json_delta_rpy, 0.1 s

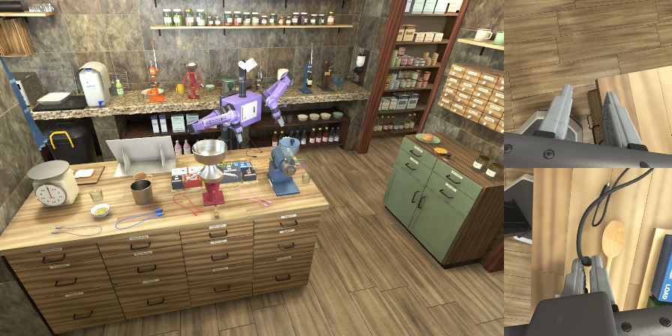R 338 -333 159, 7 23 -97, 95 -31 0, 10. L 414 99 179, 39 28 -88, 57 -82 -1, 38. Base. Camera 1707 -1731 1128, -56 63 -53, 74 67 1

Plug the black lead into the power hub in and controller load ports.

{"right": {"position": {"x": 7.1, "y": 20.5, "z": -1.0}, "rotation": {"roll": 0.9, "pitch": -0.2, "yaw": 3.1}, "grip": 0.00}}
